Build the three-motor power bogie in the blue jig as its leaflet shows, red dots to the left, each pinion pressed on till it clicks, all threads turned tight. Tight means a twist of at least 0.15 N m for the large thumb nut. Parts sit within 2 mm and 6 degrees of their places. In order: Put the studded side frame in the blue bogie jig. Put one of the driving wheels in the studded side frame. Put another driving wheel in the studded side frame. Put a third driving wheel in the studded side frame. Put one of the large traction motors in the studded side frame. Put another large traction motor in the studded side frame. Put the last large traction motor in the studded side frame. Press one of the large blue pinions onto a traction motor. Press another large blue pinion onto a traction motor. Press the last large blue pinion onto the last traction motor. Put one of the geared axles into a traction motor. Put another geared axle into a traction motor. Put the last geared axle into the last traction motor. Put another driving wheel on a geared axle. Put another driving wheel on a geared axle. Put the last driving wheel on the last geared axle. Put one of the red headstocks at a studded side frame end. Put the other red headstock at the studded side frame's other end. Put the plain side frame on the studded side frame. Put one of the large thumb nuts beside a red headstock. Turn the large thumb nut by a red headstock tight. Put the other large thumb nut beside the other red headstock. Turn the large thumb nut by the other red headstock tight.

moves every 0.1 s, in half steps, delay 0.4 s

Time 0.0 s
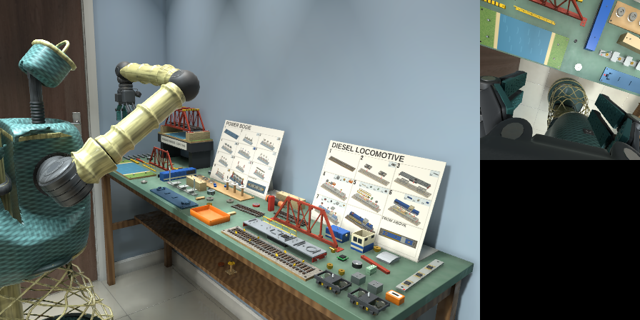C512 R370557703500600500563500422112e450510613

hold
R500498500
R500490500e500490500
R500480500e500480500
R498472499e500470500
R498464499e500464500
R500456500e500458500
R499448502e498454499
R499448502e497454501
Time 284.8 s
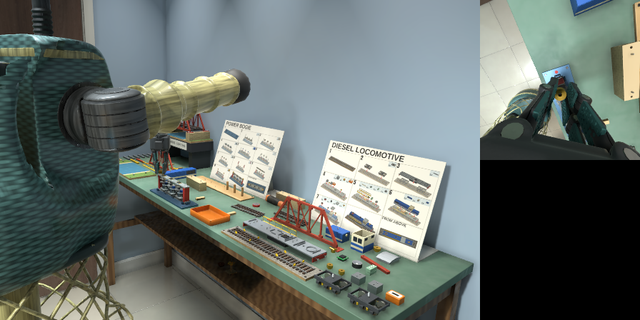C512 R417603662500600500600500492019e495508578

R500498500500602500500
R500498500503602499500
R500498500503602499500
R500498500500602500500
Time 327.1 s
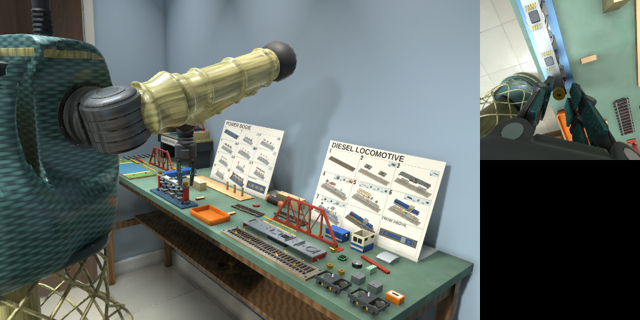C512 R450602619500600499600500507030e528488547

R498500499502500501486
hold
hold
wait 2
R498498499500500500496
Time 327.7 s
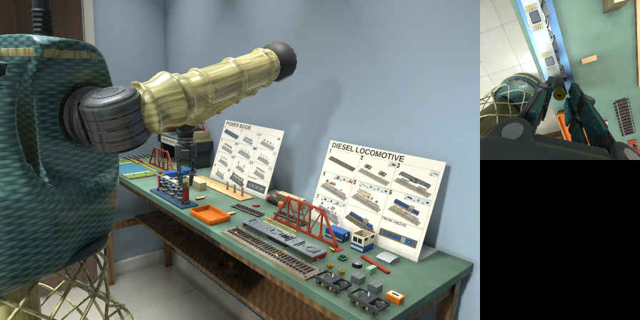C512 R450602619500600500600500507019e528488546

hold
hold
R500498500
R500498500500506500500
R500500500500542500500
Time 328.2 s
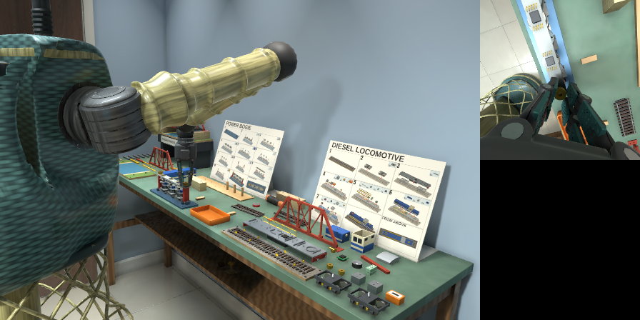C512 R450602619500600500600500507018e528488546

R500500500500582500500
R500500500500600500500
R500500500500602500500
R500500500500602500500
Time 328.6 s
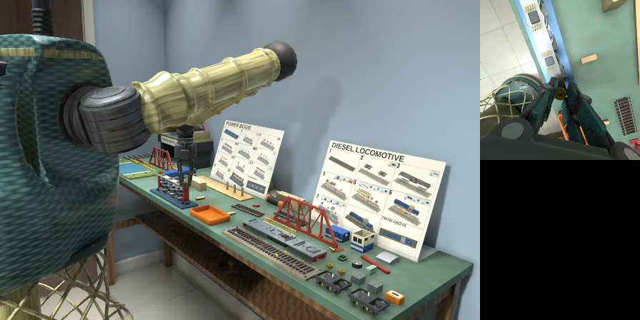C512 R450602619500600500600500494018e528488546

R500500500500602500500
R500500500500602500500
R500502500500604500500
R500502500500604500500
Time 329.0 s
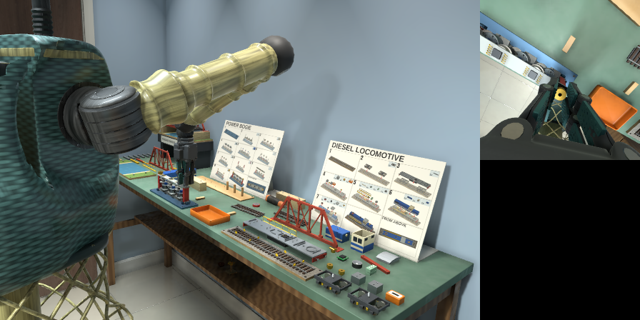C512 R450603619500600500568500426018e525483547

R500502500500602500500e477470508
R500502500500602500500
R500502500500604500500
R500502500500606500500
